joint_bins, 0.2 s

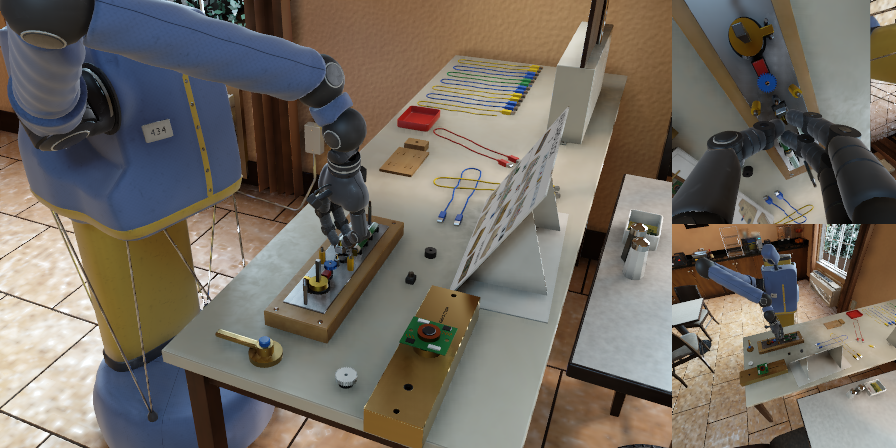R joints 129 20 -123 113 -47 35 15, 640 29 95, -16 17 -97, -97 14 19, 0, tips 0 -10 176, 15 12 179, -15 6 177. Torso joints 486. Base. Camera 1393 -814 816, -58 63 -52, 74 67 -1

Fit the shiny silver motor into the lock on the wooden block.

131 125 128 134 126 115 132 0 128 128 128 128 128 128 128 128 128 128 128 128 128
